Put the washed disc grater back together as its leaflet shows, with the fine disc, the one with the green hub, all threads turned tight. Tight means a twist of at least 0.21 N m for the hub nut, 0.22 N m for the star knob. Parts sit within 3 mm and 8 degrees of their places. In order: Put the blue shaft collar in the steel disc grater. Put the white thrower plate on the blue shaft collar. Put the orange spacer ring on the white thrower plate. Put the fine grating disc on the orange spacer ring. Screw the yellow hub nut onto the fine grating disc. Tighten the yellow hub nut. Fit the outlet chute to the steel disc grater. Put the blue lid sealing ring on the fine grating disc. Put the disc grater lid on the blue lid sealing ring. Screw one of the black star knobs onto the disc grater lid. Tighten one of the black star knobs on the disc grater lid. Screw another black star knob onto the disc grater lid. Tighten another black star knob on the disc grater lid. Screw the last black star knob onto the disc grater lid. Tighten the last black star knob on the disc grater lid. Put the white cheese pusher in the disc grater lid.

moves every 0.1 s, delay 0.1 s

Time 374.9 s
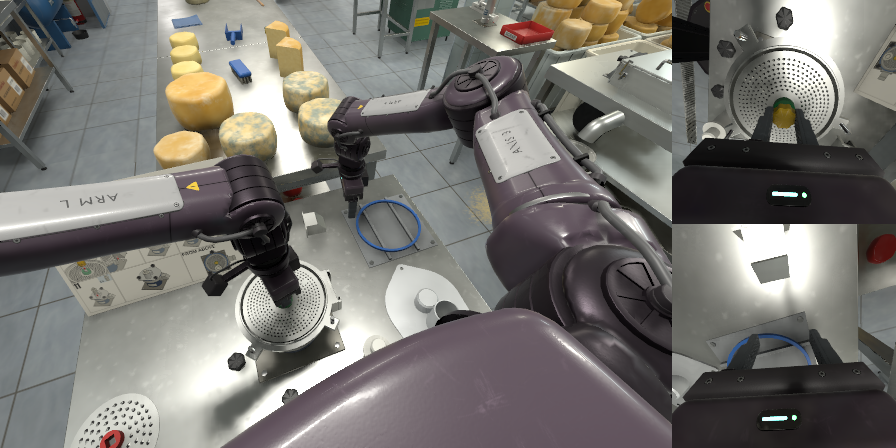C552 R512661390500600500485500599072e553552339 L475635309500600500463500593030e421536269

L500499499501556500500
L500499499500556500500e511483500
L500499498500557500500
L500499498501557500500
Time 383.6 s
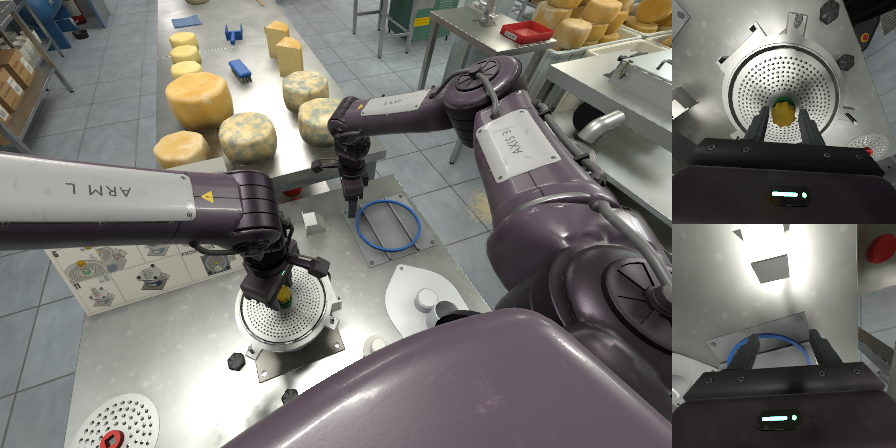C552 R512661390500600500485500599072e553552339 L475636309500600500464500407042e432520267

hold
R485499494e490508499 L499485498
R468499490e480512501 L496473496500499500500
R454498485e469510499 L481475486500496500500
R447497484e460507498 L465485474500494500500
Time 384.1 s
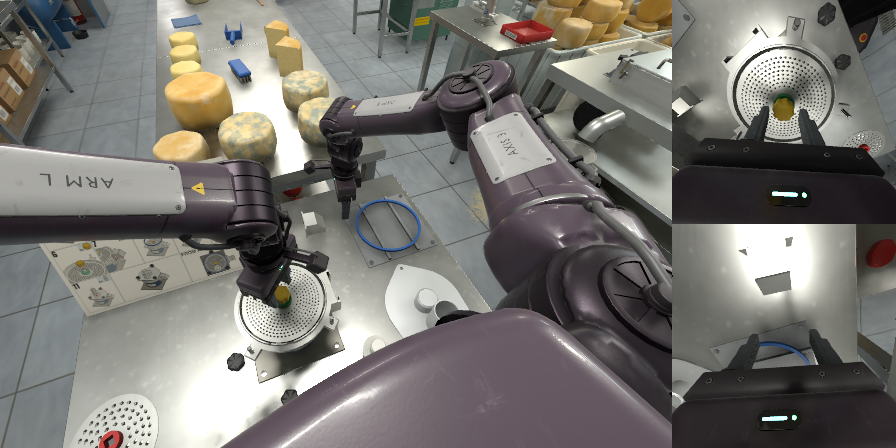C552 R502660388500600500485500599072e546554339 L473628308500600500465500406042e427513262

R453500485 L455495468500492500500
R466504488 L452503465500491500500
R483503494 L453505465500491500500
R496500498 L453506464500491500500
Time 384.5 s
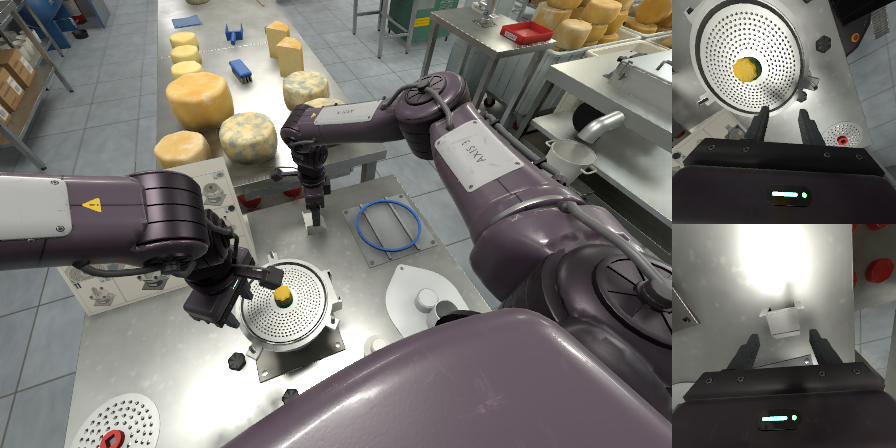C552 R485662383500600500485500599072e535558338 L455628295500600500477500403042e412511250

L453506464500491500500e458511463
L452505464500491501500e451526456
L451506464499491501500e450538450
L450507465499491500500e456543444
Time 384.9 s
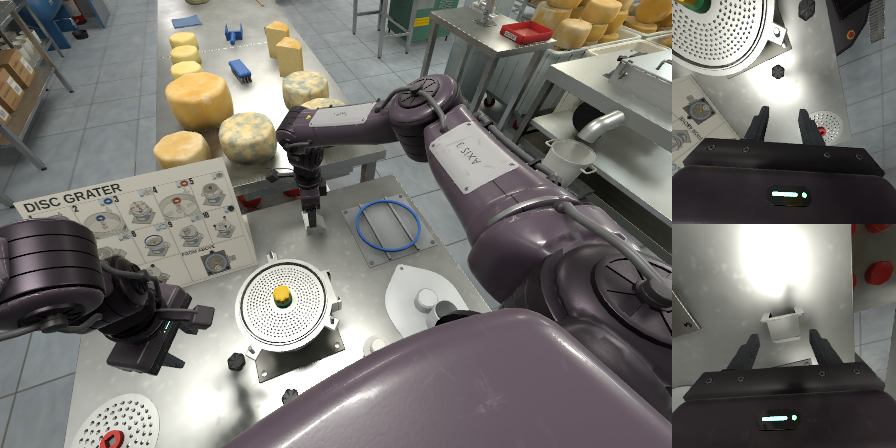C552 R485662383500600500485500599072e535557338 L433630280500600501490501400042e390520230

L450507464500491500500e468534439
L451506464500491501500e480525439
L453505465500491501500e488527440
L455505467499492501500
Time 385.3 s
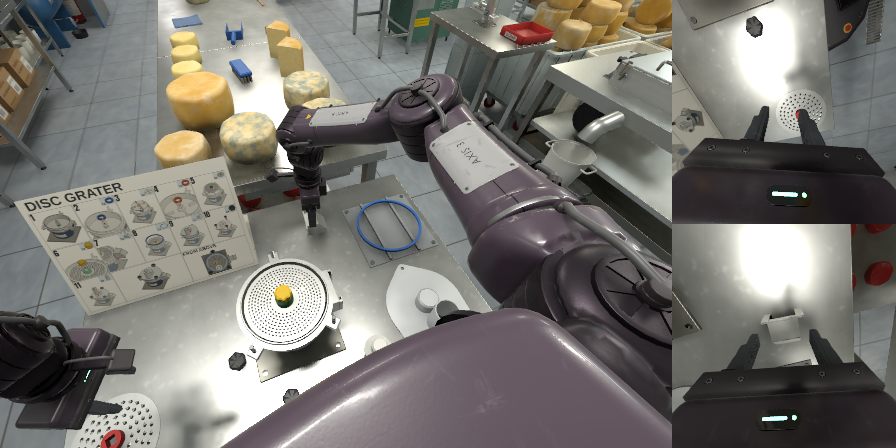C552 R485662383500600500485500599072e535557339 L413633265500600501504501400042e381534202

L463505473499493500500
L474503481500495500500
L486501490500497501500
hold
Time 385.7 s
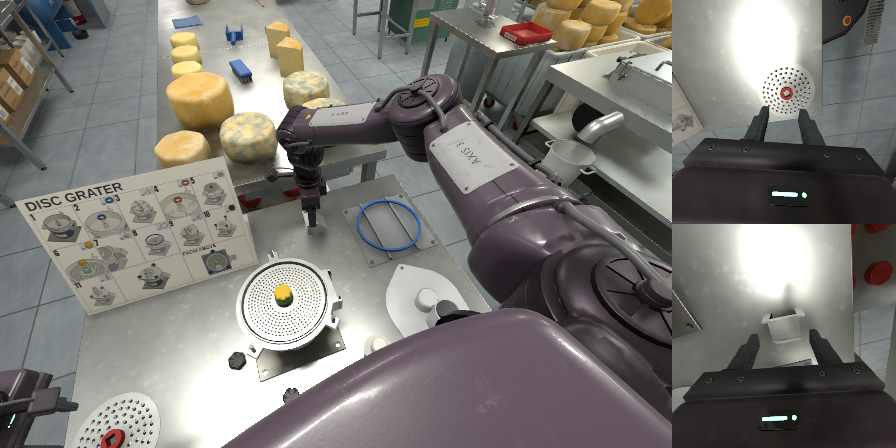C552 R485661383500600500485500599072e535558339 L398635254501600500513500401042e381540187

hold
hold
hold
hold
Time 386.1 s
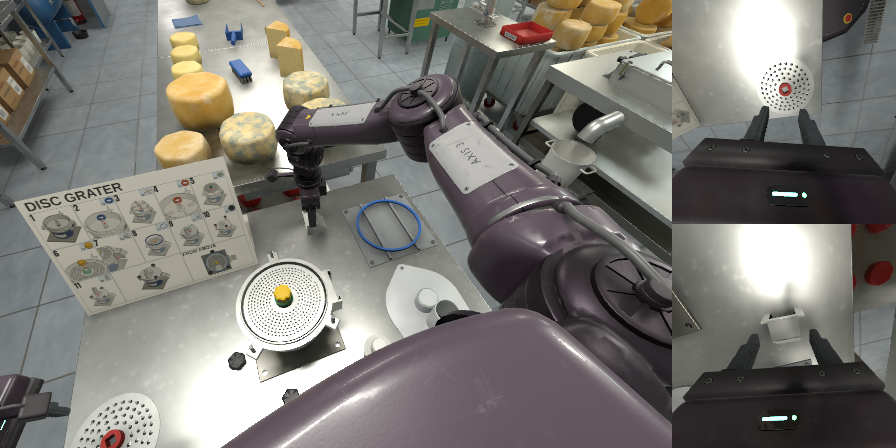C552 R485662383500600500485500599072e535557339 L397635254500600500513500401042e381540187

R501499498 L501500500
R501499498 L502500501
L502499500
hold
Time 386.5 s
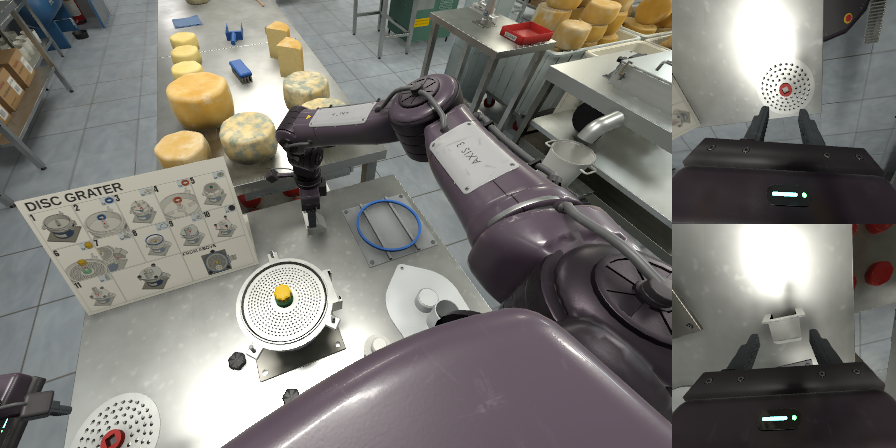C552 R485662383500600500485500599072e535557339 L398635255500600500513500401042e381540188

R501499499
hold
R501502500500497500500
R501509501500492500500
R500515500500491500500
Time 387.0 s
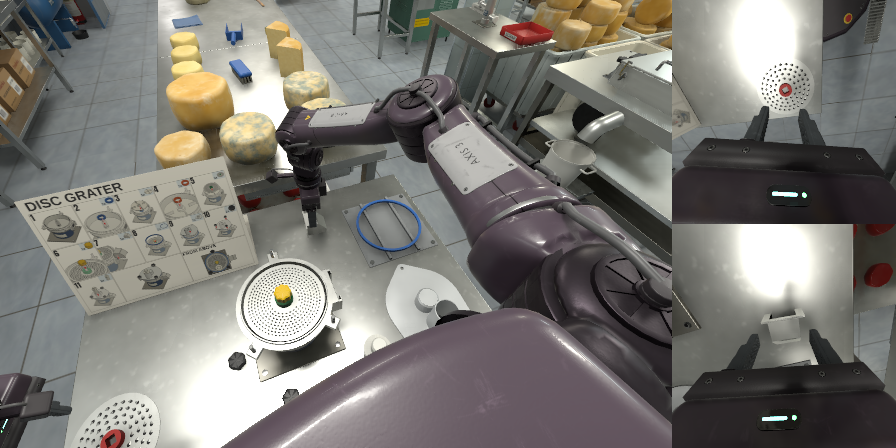C552 R485663383500600500480500598072e534558339 L398635255500600500513500401042e381540188

R501517500500494500500
R501517500
R501517499
R501513498
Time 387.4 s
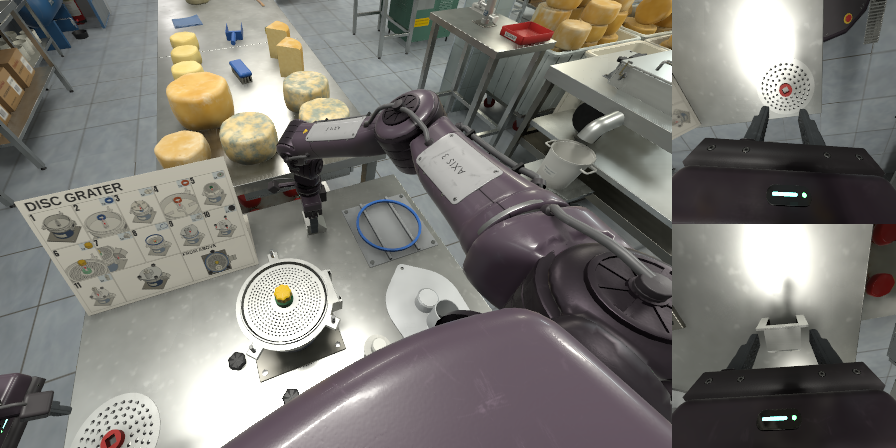C552 R484670384500600500475500597072e531562337 L398635255500600500513500401042e381540188

hold
R502500500
R502499500501500501460
R502499499500500501460
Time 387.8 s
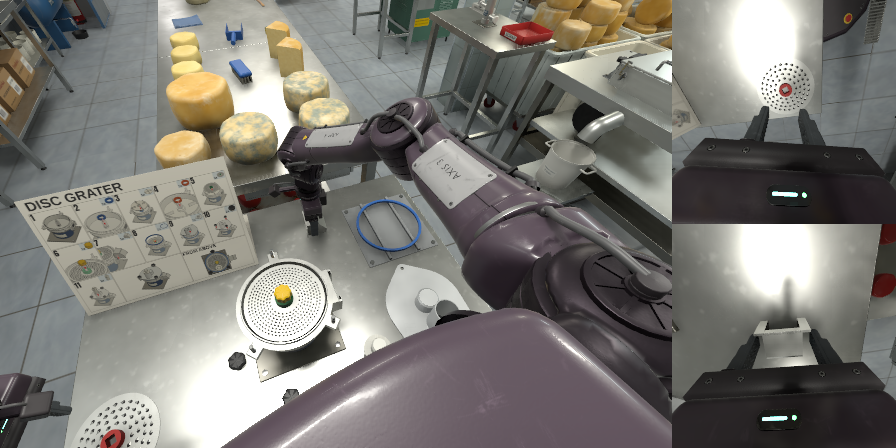C552 R485673384500600500475500597072e530564337 L398635255500600500513500401042e381540188

R501499499500500500460
hold
R501499498500500500460
R502499499500500500460
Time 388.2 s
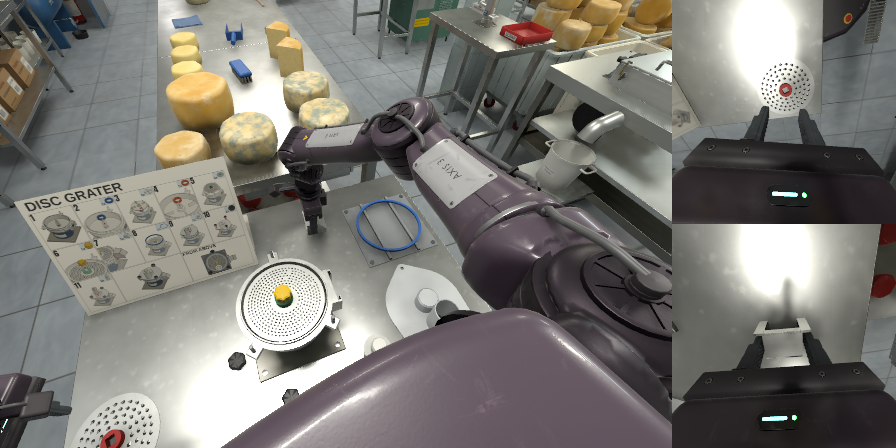C552 R484673384500600500475500597048e530564337 L398635255500600500513500401042e381540188

R502499499500500500490
R501499499500500500490
R501499499500500500490
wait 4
R503484493
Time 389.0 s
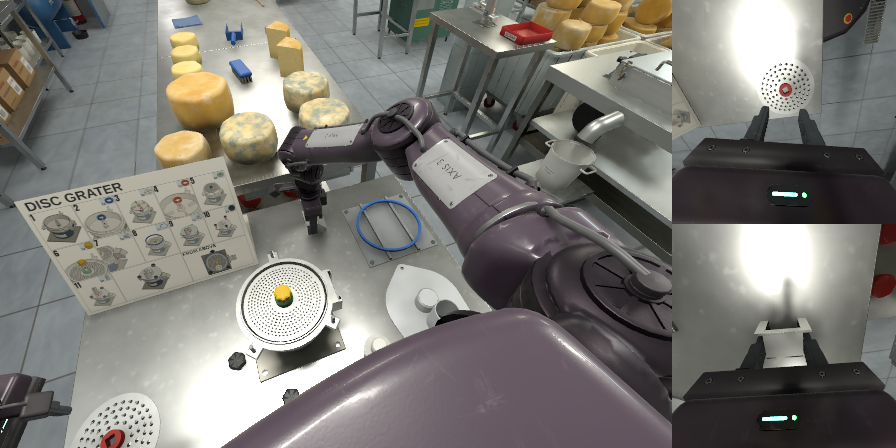C552 R484673384500600500475500597048e530565337 L398635255500600500513500401042e381540188

R506469485
R510459474500499500500
R514456462500498500500
R516455456500498500500
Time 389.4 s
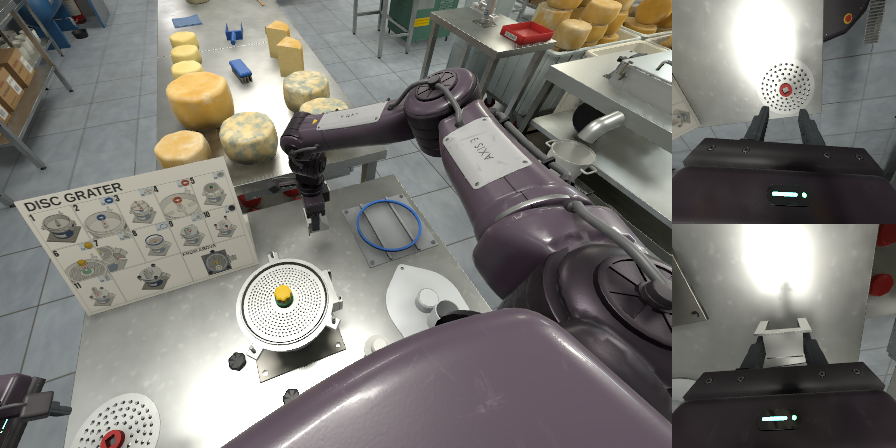C552 R488657373500600501473499596048e546552340 L398635254500600500513500401042e381540187

R516456454499498500500
R515457454499498500500
R516458453499498500500
R517460452500497500500e525478492
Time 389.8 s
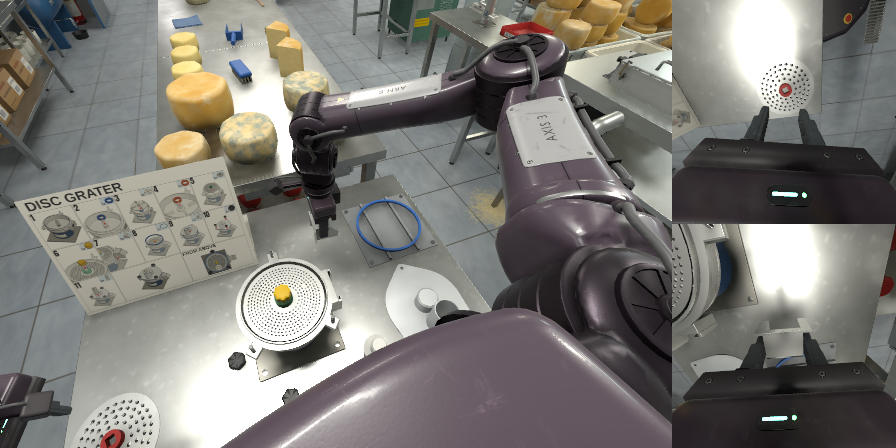C552 R495639353499600501470499595048e563544338 L398635255500600500513500401042e381540188

R517465450e521476491
R519478445499498499500e517484492
R520492443499497499500e513489493
R517498452e507492495
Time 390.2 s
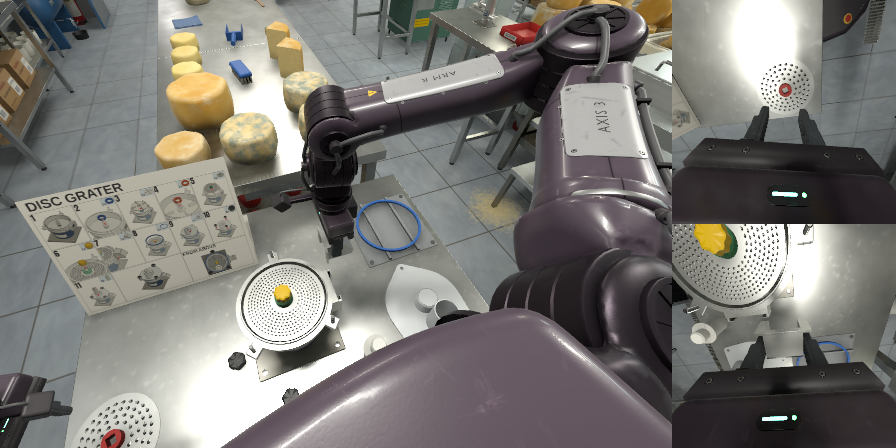C552 R502629331500600501466499594048e572536334 L398635255500600500513500401042e380540188

R513499464499498500500
R507500480
hold
hold
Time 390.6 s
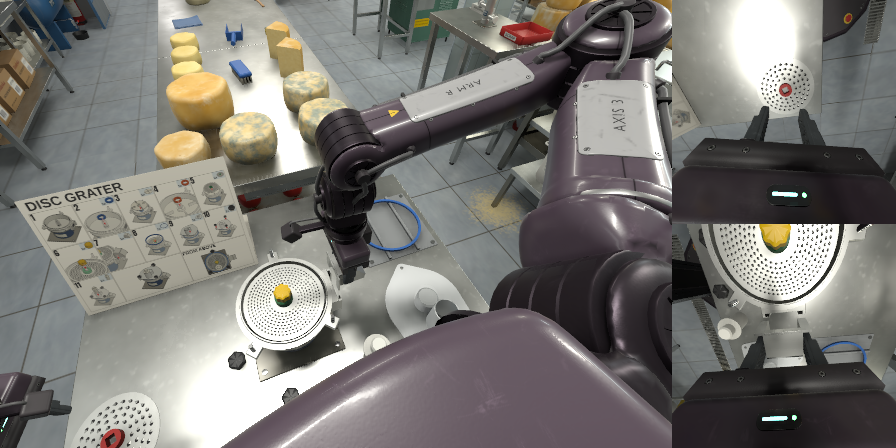C552 R505629321500600500465500594048e574535334 L397635255500600500513500401042e380540188

hold
hold
hold
hold
hold
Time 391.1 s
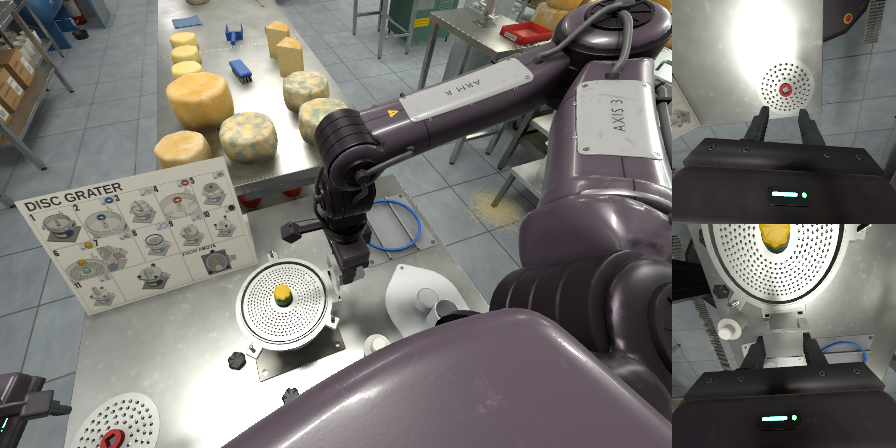C552 R505629321500600500465500594048e574535334 L398635255500600500513500401042e380540188

hold
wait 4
R501510500
R501520500
R502520500500500499500
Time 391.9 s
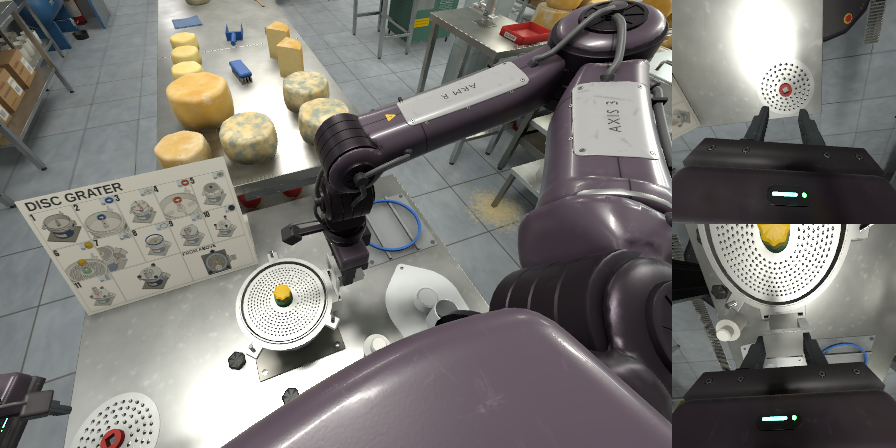C552 R505634321500600500465500594048e573537335 L398635255500600500513500401042e380540188

R501514500
R501510500
R501510499
R500512498
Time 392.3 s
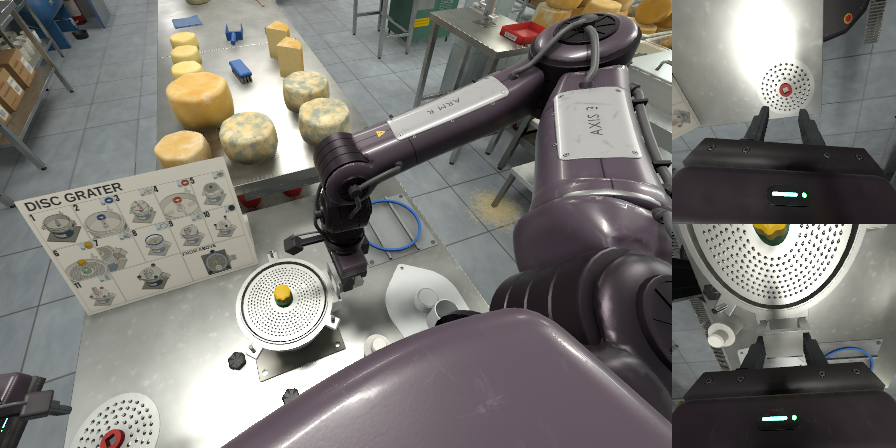C552 R506640321500600500465500594048e571540335 L398635255500600500513500401042e381540188

R500515499
R500516500
R501515499
R501511499
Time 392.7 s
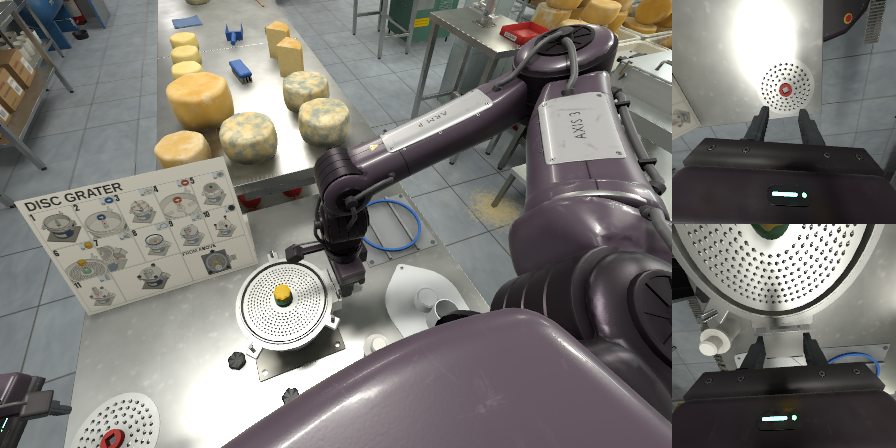C552 R505647321501600500465500593048e569543337 L398635255500600500513500401042e381540188

R501508499
hold
hold
hold
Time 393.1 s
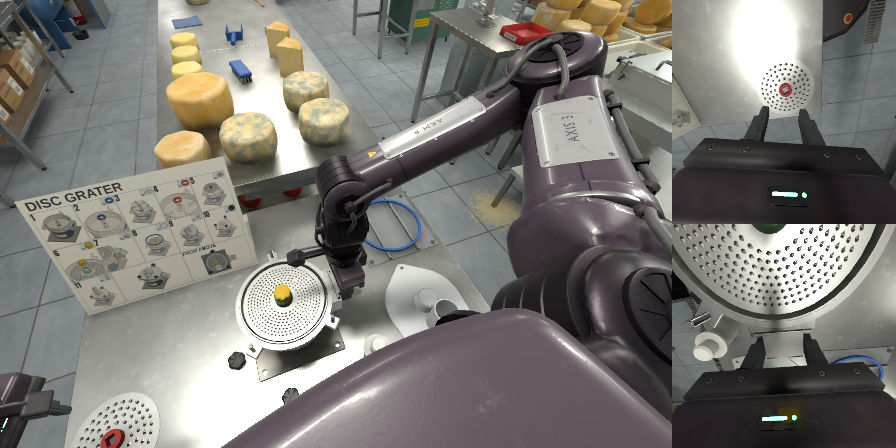C552 R505649322500600500465500594048e568544337 L397635255500600500513500401042e380540188

R501502499500500500515
hold
hold
hold
hold
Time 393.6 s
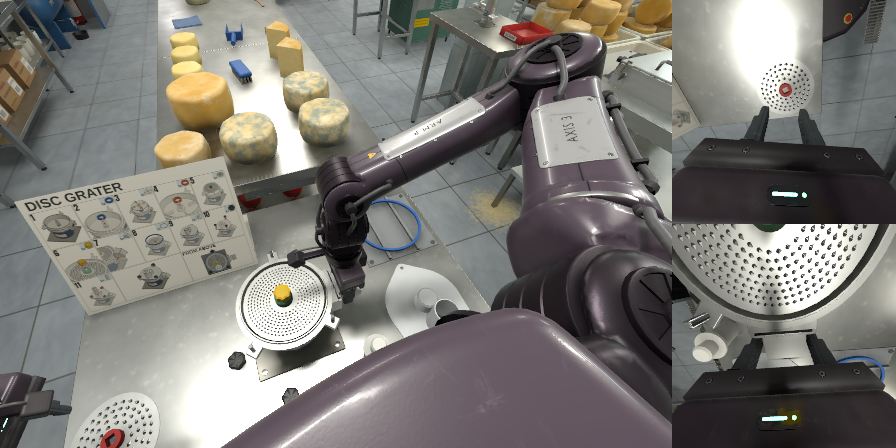C552 R505649321500600500465500594063e568544337 L398635255500600500513500401042e381540188

hold
hold
hold
R500484500e502489499
R500470503500500500465
